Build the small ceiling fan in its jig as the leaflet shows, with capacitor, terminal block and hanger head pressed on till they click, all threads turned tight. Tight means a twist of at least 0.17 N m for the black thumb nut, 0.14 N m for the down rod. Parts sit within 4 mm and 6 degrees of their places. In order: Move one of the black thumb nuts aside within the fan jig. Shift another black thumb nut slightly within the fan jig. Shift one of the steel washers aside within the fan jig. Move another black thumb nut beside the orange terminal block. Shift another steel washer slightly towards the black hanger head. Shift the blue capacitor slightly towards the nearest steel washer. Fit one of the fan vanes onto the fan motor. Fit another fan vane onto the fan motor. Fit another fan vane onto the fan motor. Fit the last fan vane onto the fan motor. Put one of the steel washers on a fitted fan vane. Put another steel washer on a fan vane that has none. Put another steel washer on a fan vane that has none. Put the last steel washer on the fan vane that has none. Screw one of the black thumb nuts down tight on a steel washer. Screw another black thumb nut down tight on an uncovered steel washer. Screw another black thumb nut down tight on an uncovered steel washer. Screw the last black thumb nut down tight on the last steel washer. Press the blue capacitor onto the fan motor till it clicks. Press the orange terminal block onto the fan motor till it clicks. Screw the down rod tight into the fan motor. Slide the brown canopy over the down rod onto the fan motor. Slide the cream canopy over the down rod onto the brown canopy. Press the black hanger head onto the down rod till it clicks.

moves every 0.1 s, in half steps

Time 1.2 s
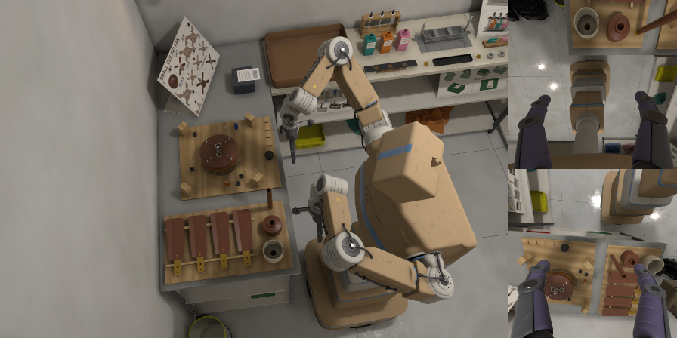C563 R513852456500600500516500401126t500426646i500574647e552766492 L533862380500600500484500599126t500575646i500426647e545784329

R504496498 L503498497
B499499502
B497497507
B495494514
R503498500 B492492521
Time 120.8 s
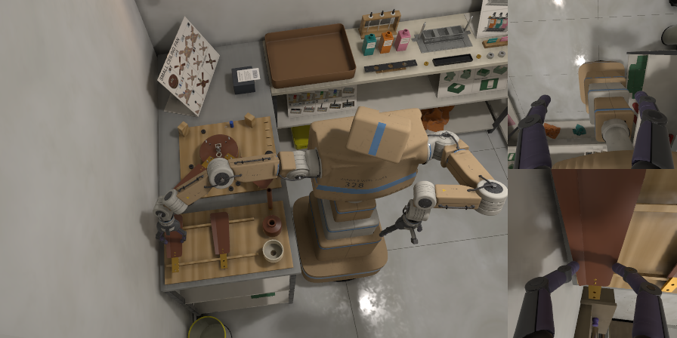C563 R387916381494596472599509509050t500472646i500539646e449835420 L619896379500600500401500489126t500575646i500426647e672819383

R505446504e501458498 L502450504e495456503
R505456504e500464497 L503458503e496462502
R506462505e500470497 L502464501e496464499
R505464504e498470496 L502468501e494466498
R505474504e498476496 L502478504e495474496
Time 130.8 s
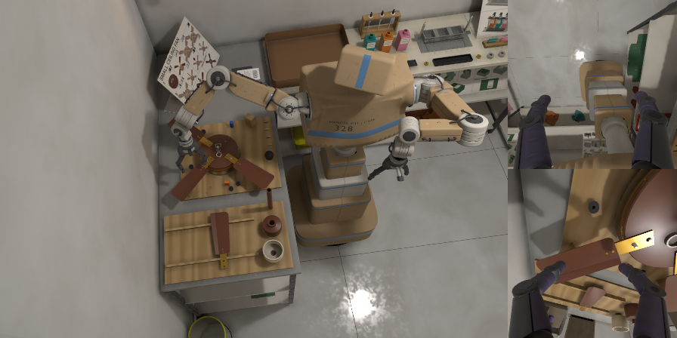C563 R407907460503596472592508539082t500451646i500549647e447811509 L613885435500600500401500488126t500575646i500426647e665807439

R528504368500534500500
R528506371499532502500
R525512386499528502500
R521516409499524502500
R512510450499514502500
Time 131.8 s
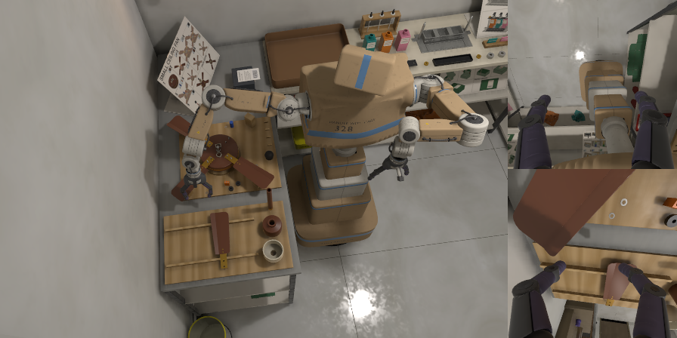C563 R412912429495596472599509513082t500451646i500549647e442820493 L613885435500600500401500488126t500575646i500426647e665807439

B502501500
B508503500
B517507500
B526511500
B534514500
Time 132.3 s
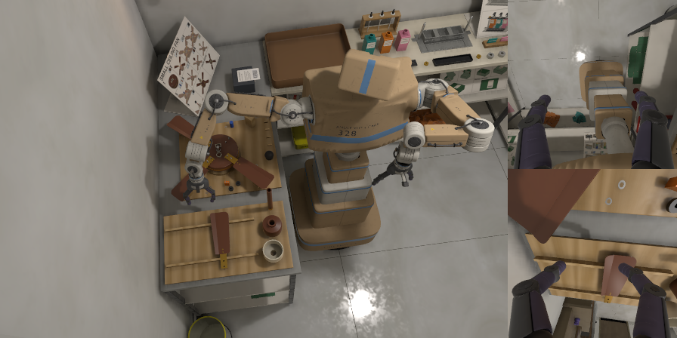C563 R417912422495596472599509513082t500451646i500549647e445820486 L617885427500600500401500488126t500575646i500426647e669807432

B539516500
B543518500
B546519500
B545519500
B542518500
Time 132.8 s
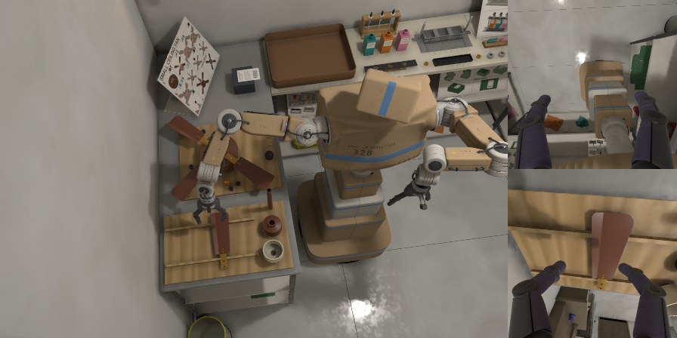C563 R429912399495596472599509513082t500451646i500549647e457820465 L630885405500600500401500488126t500575646i500426647e680807411

B538516500
B533513500
B525510501
B516507501
hold
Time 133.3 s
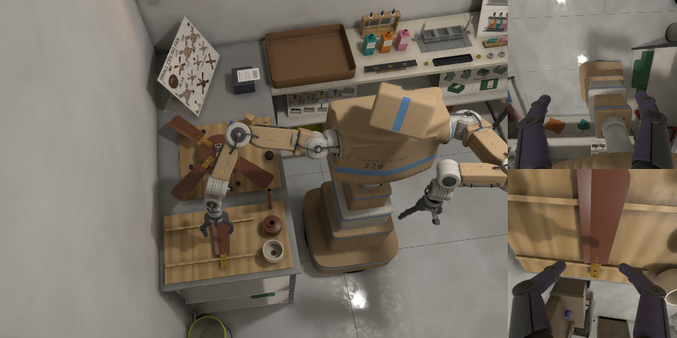C563 R436912386495596472599509513082t500451646i500549647e465820450 L637885392500600500401500488126t500575646i500426647e688807396

hold
hold
hold
hold
hold
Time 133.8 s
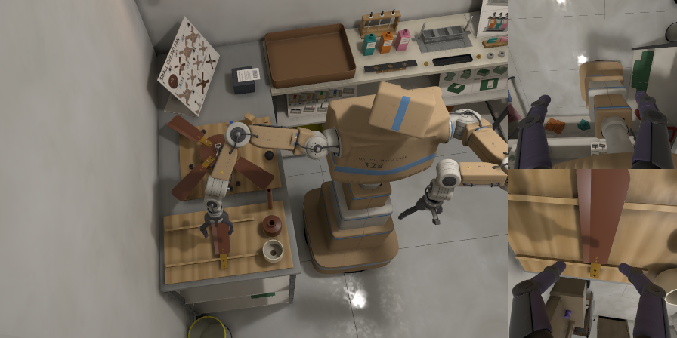C563 R436912386495596472599509513082t500451646i500549647e465820450 L637885392500600500401500488126t500575646i500426647e689807396

hold
hold
R503516505500504500500t500503500i500497499
R505536507500508500500i500495500
R506552505i500498500
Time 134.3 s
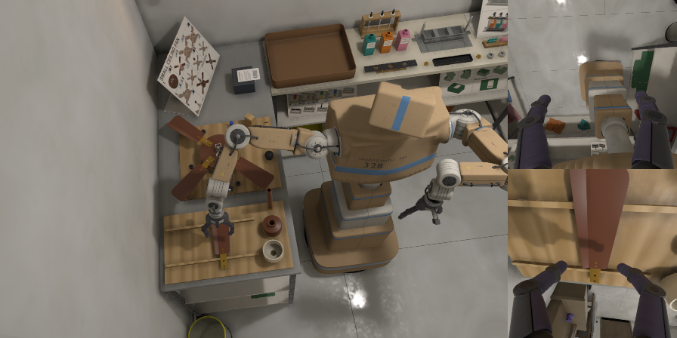C563 R437917387494596473599509510076t500453646i500546647e465821449 L637885392500600500401500488126t500575646i500426647e689807396

R505558504t500505500i500492500
R502550504499502502500t500500501i500501500
R500534503t500499500i500502500
R500520503
R503512503500500500500
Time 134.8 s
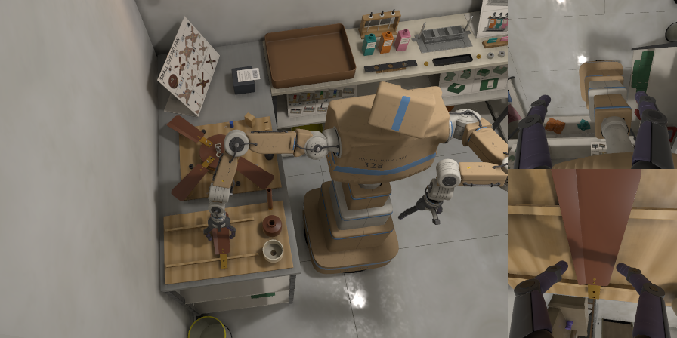C563 R437928387493596473599509509075t500454646i500546647e464826446 L637885392500600500401500488126t500575646i500426647e689807396

R503504503
hold
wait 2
Rt500505500i500495500
R502496501
Rt500505500i500495500
